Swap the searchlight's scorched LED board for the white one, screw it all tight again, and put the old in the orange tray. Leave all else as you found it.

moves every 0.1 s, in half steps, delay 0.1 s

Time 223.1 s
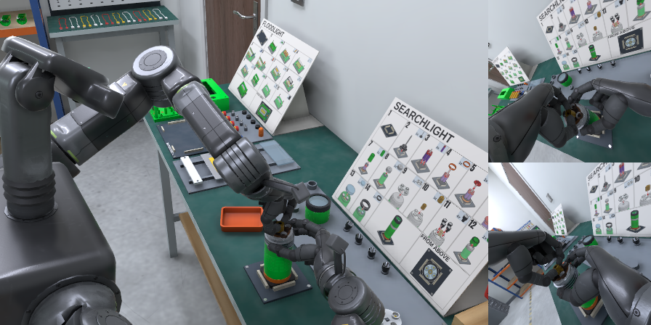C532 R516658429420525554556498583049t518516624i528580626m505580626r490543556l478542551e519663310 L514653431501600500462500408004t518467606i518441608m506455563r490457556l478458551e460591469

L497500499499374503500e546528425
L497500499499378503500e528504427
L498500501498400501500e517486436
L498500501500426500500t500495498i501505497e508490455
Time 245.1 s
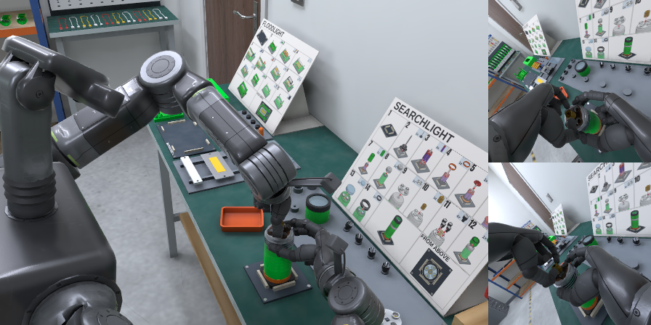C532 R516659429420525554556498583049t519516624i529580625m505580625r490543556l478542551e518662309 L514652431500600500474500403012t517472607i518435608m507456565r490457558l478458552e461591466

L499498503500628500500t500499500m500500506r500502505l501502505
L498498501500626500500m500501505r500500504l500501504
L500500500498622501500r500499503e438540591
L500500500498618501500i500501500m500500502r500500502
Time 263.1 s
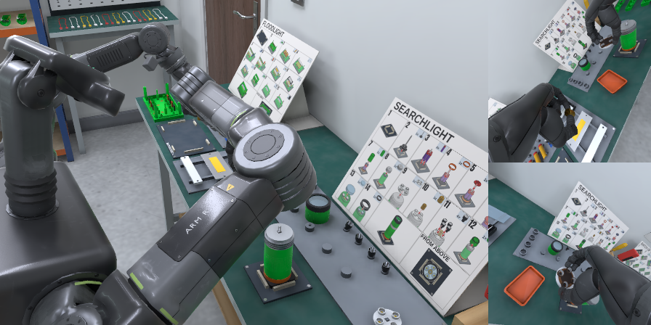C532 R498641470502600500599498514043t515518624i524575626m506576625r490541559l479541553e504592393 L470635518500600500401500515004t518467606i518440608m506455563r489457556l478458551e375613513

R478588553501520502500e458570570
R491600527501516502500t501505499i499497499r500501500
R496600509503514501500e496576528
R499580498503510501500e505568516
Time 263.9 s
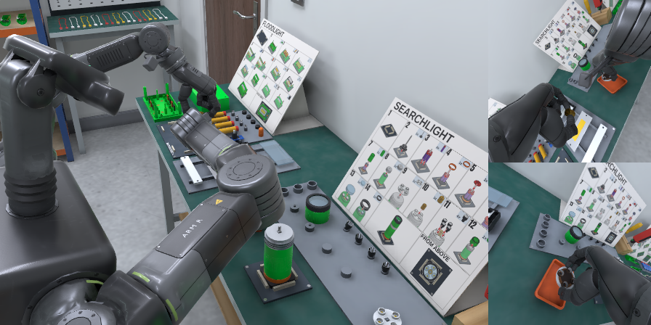C532 R495670477500600500600500500043t516518624i524575625m506576625r490542559l479541553e500613404 L470635517500600500401500515004t518467606i518440608m506455563r489457556l478458551e375612513

hold
hold
hold
R499510498
R497526499e497528507
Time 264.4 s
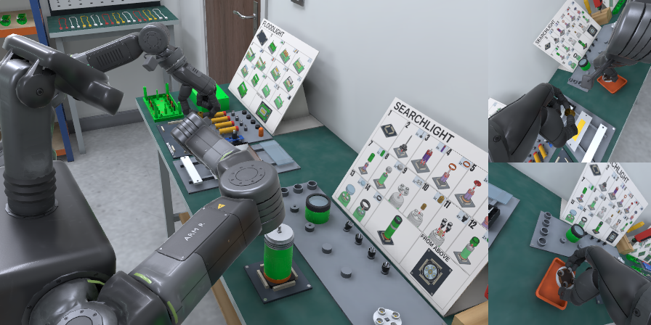C532 R495671477500600500600500499043t516518624i524575625m506576625r490542559l479541553e500615404 L470635517500600499401500515004t518467606i518440608m506455563r489457556l478458551e375612513

R496538498e499544505
R498540497e499542505
R500534496
R500526496
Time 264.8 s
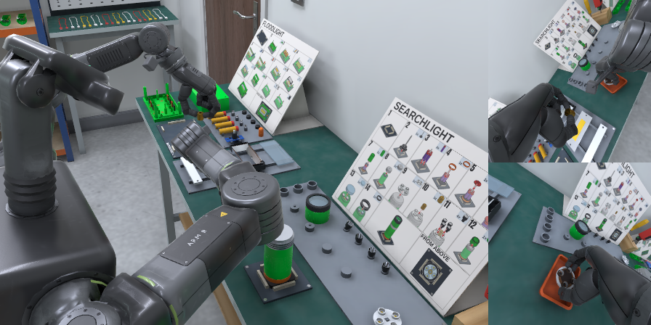C532 R495678478500600500600500500042t516518624i524575625m506576625r490542559l479541553e500621404 L470635518500600499401500515004t518467606i518440608m506455563r489457556l478458551e375612513

R499512498
R499506498
hold
hold
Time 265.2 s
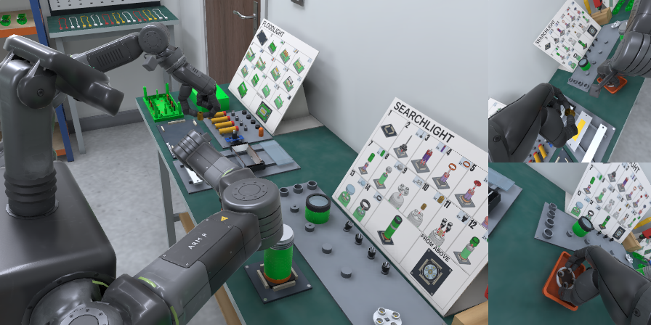C532 R495682478500600500600500500042t516518624i524575625m506576625r490542559l479541553e500624405 L470635517500600500401500515004t518467606i518440608m506455563r489457556l478458551e375613513

hold
Rt500503500i500499500m500499500
Rt499500500i500500501m500500501
Rt500499500i500501500m500501500
Rt500498500i500502500m500502500
hold
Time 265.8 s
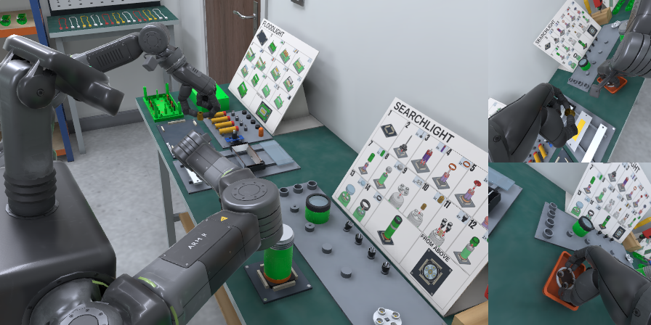C532 R495682478500600500600500500044t515517624i524576625m506576625r490542559l479541553e500624405 L470635518500600499401500515004t518467606i518440608m506455563r489457556l478458551e375613513

hold
Rm500502500
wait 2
R501490497m500502500
R501478497
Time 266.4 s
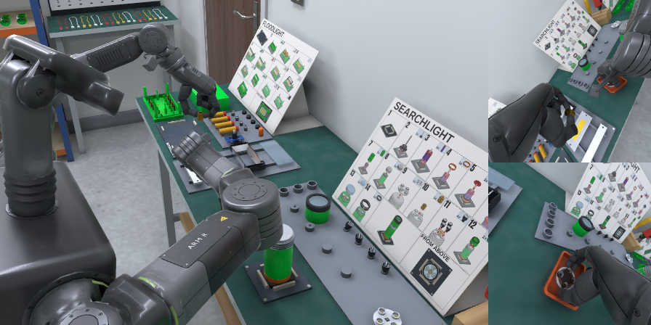C532 R495682477500600500600500500046t516516624i524577625m506578625r490542559l479541553e500624405 L470635517500600499401500515004t518467606i518440608m506455563r489457556l478458551e375613513

R500462496
R498448497t500497500i500503500m500502500r500500502l500499502
R499426498500498500500t500496500i500505500m500503500l500498503
R499406498500496500500
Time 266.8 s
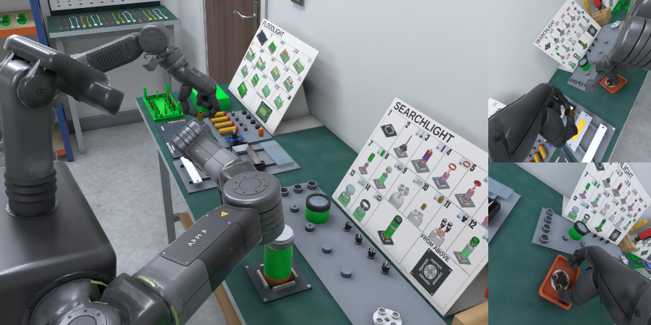C532 R495674477500600500600500500049t515515624i524578625m506580625r490542560l479540554e501620404 L470635517500600499401500515004t518467606i518440608m506455563r489457556l478458551e375613513

R501390495500494500500r500500502l501499503
R506384487499494498500l500500502e497422483
R522390470499492498500r500500502e506408468
R538402451501492497500r499500502l500500502e526414447
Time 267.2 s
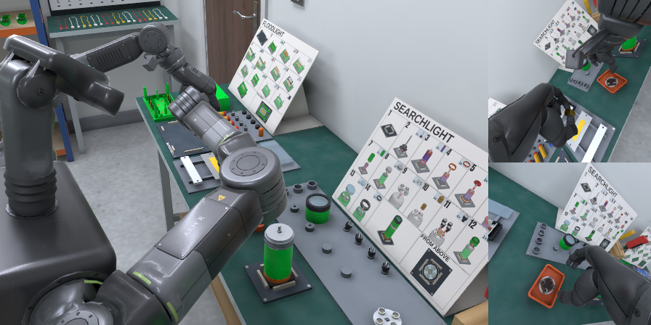C532 R497650475501600500600499504055t515512624i524582625m506582625r490542563l478539558e501603400 L470635518500600499401500515004t518467606i518440608m506455563r489457556l478458551e375613513

R558430430502490499500e552442424
R570460415500490500500r500500502e567468410
R576482409500488500500r500499501e563470403
R577492407499488498500e555472398
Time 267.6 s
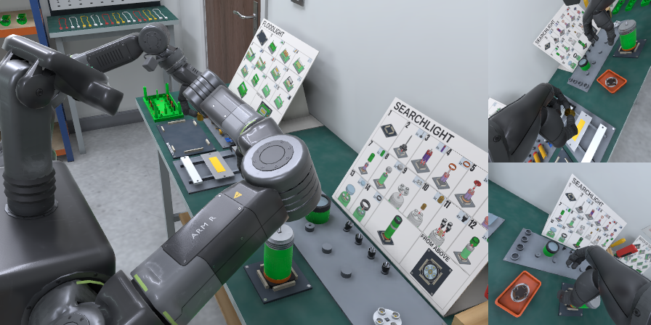C532 R508641462502600501599498511055t515512624i524582625m506582625r490542565l479539559e510595388 L470635517500600499401500515004t518467606i518440608m506455563r489457556l478458551e375613513

R575496408499488498500r500499501
R575498408500490500500
R578498406500490500500
R578500406499488498500
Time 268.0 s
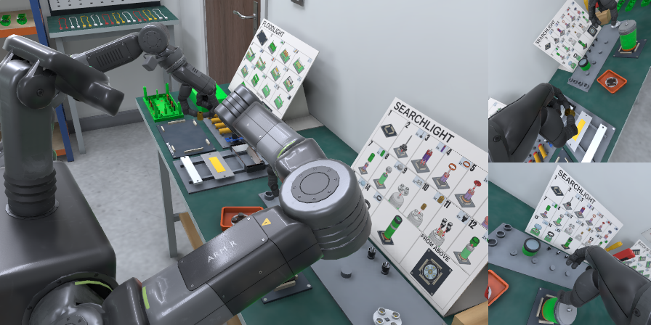C532 R526640442502600501598497520055t515512624i524582625m506582625r490540566l479539559e524592360 L470635517500600499401500515004t518467606i518440608m506455563r489457556l478458551e375613513

R577504407501488497500
R577512407501488497500
R575522408499490498500e521544391
R574530410499490498500e514546396
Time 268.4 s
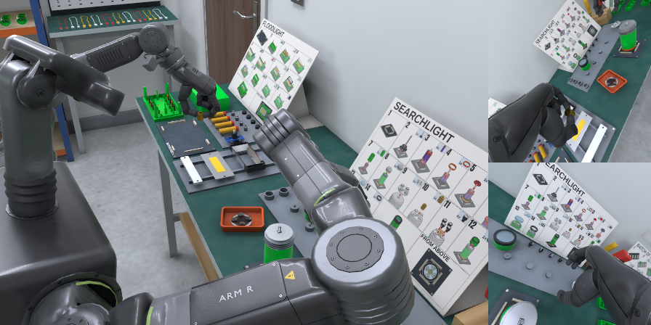C532 R540642426504600501596496527055t515512624i524582625m506582625r490540566l479539559e528596342 L470635517500600499401500515004t518467606i518440608m506455563r489457556l478458551e375613513

R571542412500490500500
R568552416502490499500 Lt500494497
R564562421501492497500
R559568427499494498500
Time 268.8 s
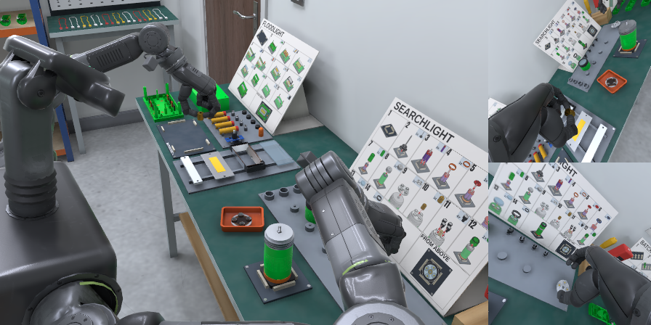C532 R556653407505600502594495534055t515512624i524582625m506582625r490540566l479539559e529608318 L470635517500600499401500515004t517467606i518440608m506455563r489457556l478458551e375613513

R545572442500496500500
R529568463502496499500
R514558480
R503540493
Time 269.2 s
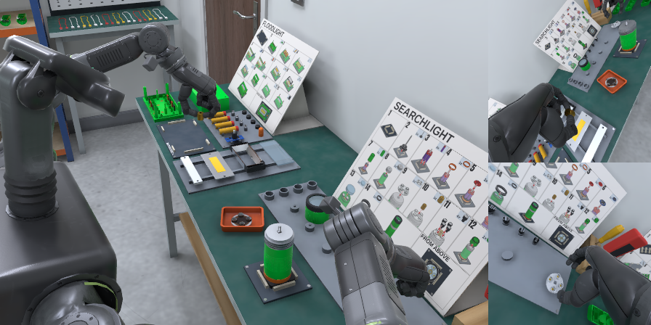C532 R563666399505600502593495537055t515512624i524582625m506582625r490540566l479539559e528614310 L470635517500600500401500515004t517466606i518440608m506455563r489457556l478458551e375613513

R499522498
R498512501
hold
hold
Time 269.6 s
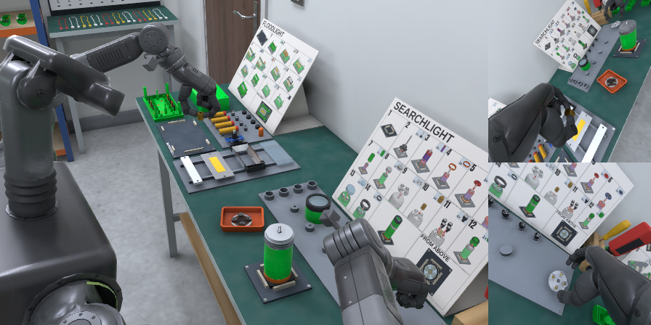C532 R563671399505600502593495537055t515512624i524582625m506582625r490540566l479539559e528617309 L470635517500600500401500515004t517466606i518440608m506455563r489457556l478458551e375613513

hold
R498508497
R496520498
R496530498
R497528499e502504508
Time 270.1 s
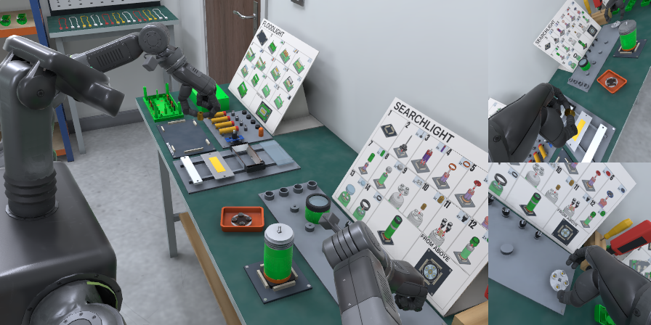C532 R563674399505600502593495537055t515512624i524582625m506582625r490540566l479539559e528619309 L470635517500600500401500515004t517466606i518440608m506455563r489457556l478458551e375613513

R499524498
R500516500500500500500t500503500i500497500m500497500
R499514498t500505500i500495500m500495500
R499508498i500495500
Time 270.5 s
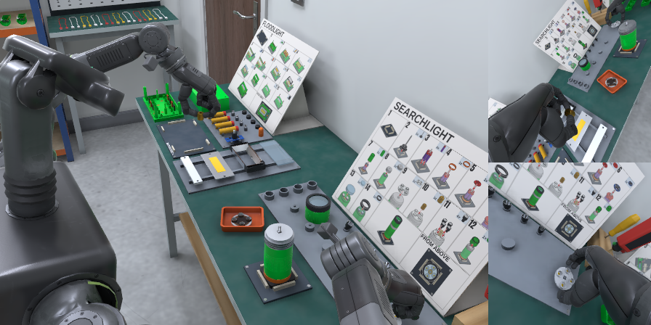C532 R563679399505600502593495537052t516513624i524580625m506581625r490540566l479539559e529619310 L470635517500600500401500515004t517466606i518440608m506455563r489457556l478458551e375613513

Rt499504500i500495500m500495500
R499500498t499504500i500495500m500495500
Rt500499500i499500500m501500500
Rt501504500i499499500m500499500r500500499l500500499
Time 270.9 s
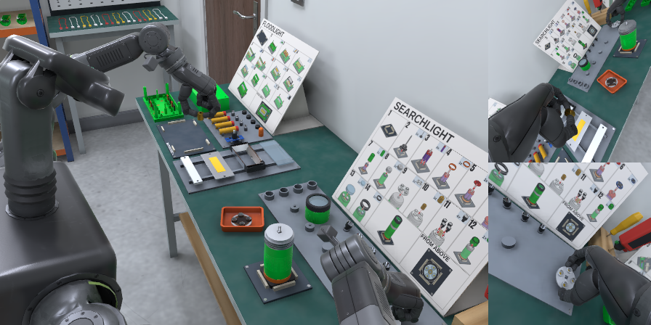C532 R563679399505600502593495537044t515516624i524576625m506576625r490540566l479539559e529619310 L470635517500600500401500515004t517466606i518440608m506455563r489457556l478458551e375613513

Rt501506499m500499499r500500497l501500498
Ri500497499m500497499l501500497
Rr500500497
Ri500496500r500500497l500500497
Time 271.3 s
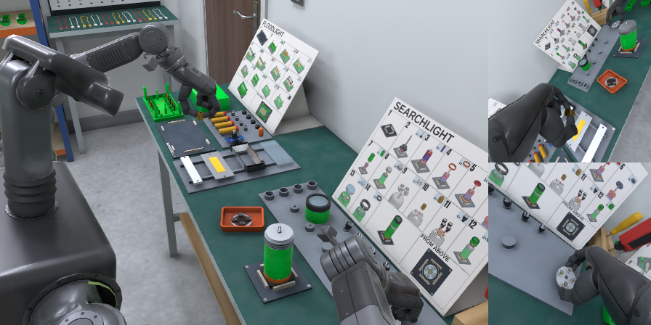C532 R563679399505600502593495537044t515517624i524576625m506576625r490540563l479539557e529620310 L470635517500600500401500515004t517466606i518440608m506455563r489457556l478458551e375613513

Rm500497500l500501498
R499494498r500501498
R499488498
R499476498r500501498l500501499
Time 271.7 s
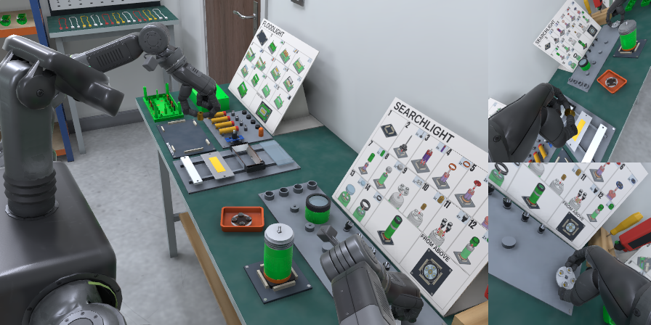C532 R563679399505600502593495537043t515517624i524576626m506576625r490541560l479540555e529619310 L470635517500600500401500515004t517466606i518440608m506455563r489457556l478458551e375613513

R499464498
R497446499
R494428501
R478412511
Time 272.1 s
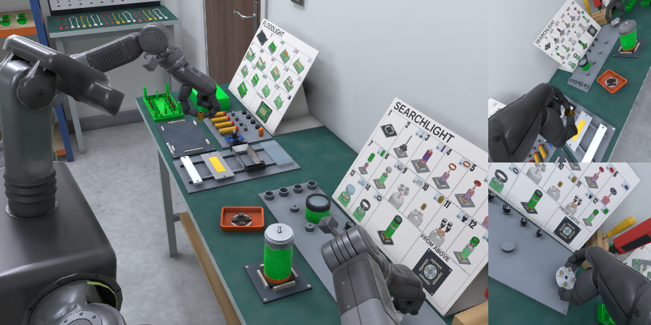C532 R562671399505600502593495537043t515517624i524575626m506576625r490541559l478541554e528616310 L470635517500600500401500515004t517466606i518440608m506455563r489457556l478458551e375613513

R459408525
R440412539
R428420546e506450552
R419430552e506448560
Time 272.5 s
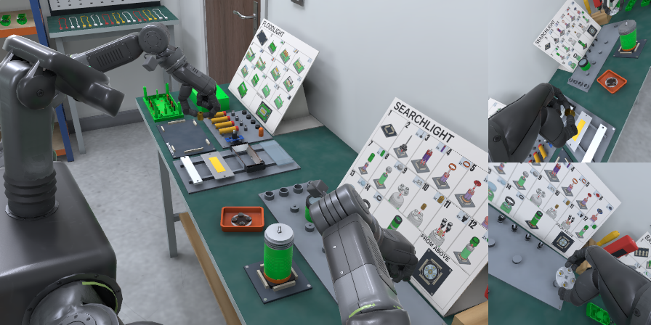C532 R554654405505600502593495537043t515517624i524575626m506576625r490541559l478541554e529607316 L470635517500600500401500515004t517466606i518440608m506455563r489457556l478458551e375613513

R417436553e502448564
R414444555
R409456555
R407468559
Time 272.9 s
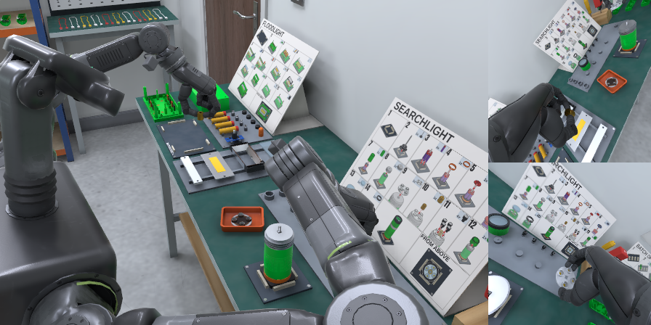C532 R539643414505600502593495537043t515517624i524575626m506576625r490541559l478541554e529600326 L470635517500600500401500515004t517466606i518440608m506455563r489457556l478458551e375613513

R407482559
R414498555
R427514545
R449524528
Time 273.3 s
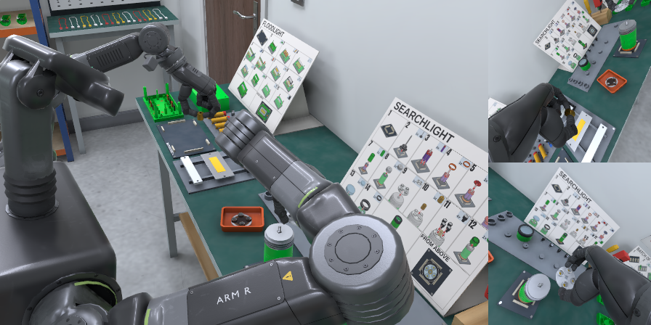C532 R520639426505600502593495537043t515517624i524575626m506576625r490541559l478541554e527593343 L470635518500600499401500515004t517466606i518440608m506455563r489457556l478458551e375613513

R475530513
R494526501
R500516496
R500506496
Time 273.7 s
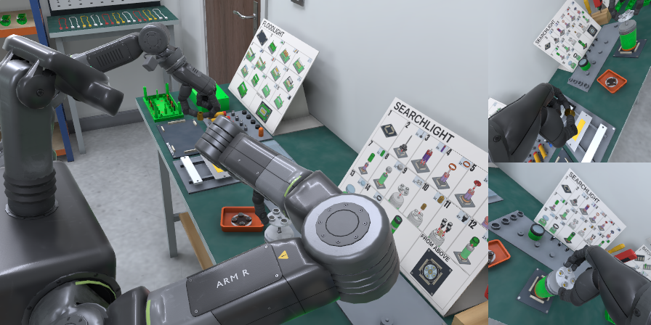C532 R514645431505600502593495537043t515517624i524575626m506576625r490541559l478541554e527594351 L470635517500600500401500515004t517466606i518440608m506455563r489457556l478458551e375613513

hold
hold
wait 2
R501500497
R499506498500502500500
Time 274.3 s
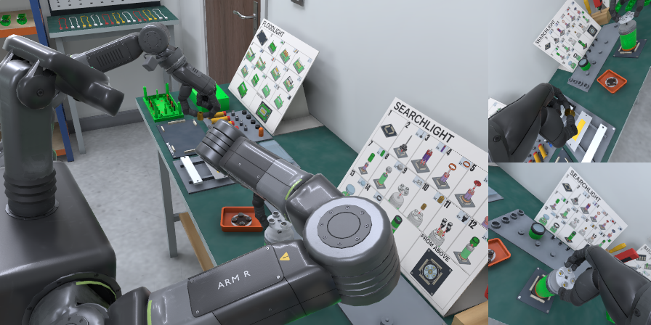C532 R514646430505600502593495537043t515517624i524575626m506576625r490541559l478541554e527595351 L470635517500600499401500515004t517466606i518440608m506455563r489457556l478458551e375613513

R499510498500504500500
R499510498
R499510498
R499510498
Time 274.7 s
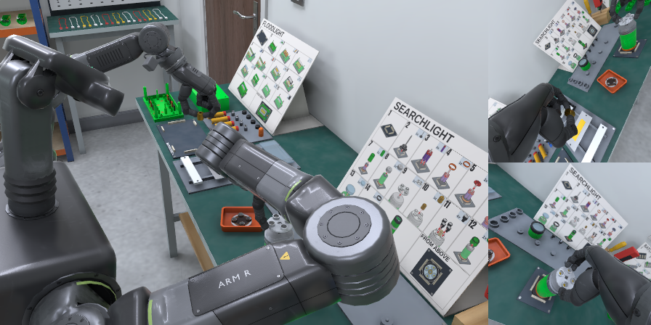C532 R514648431505600501594495535043t515517624i524575626m506576625r490541559l478541554e527595352 L470635518500600499401500515004t517466606i518440608m506455563r489457556l478458551e375613513

R499510498
R499510498
R498510497
R500510496
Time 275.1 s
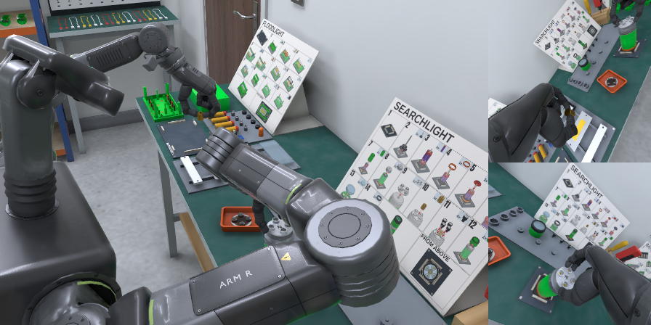C532 R514650431505600501594495535043t515517624i524575626m506576625r490541559l478541554e528597352 L470635517500600499401500515004t517466606i518440608m506455563r489457556l478458551e375613513

R500508496
hold
R499500498
hold
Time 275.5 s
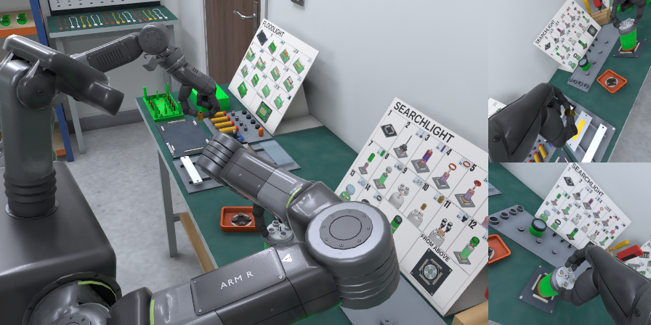C532 R514652431505600502594495535043t515517624i524575626m506576625r490541559l478541554e528598352 L470635517500600499401500515004t517466606i518440608m506455563r489457556l478458551e375613513

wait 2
Ri500498499
Rt500502500i500499500m500499500
Rt500499500i500501500m500501500
hold
Rt500498500i500502500m500502500
Rt500498500i500503500m500503500
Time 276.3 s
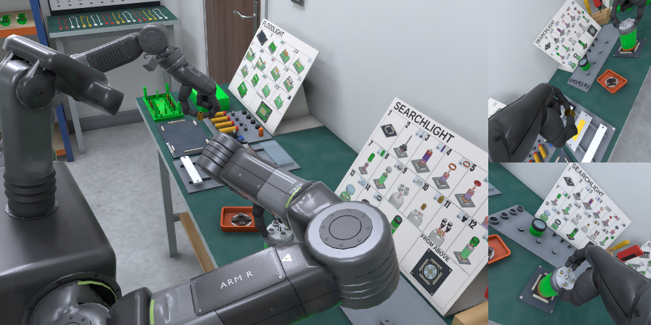C532 R514652431505600502594495535046t515516624i524576625m506577625r490541559l478541554e528598353 L470635517500600499401500515004t517466606i518440608m506455563r489457556l478458551e375613513

Rt500495500i500506500m500505500
Ri500506500m500505500r500499503l500500502
Rr500499505
hold
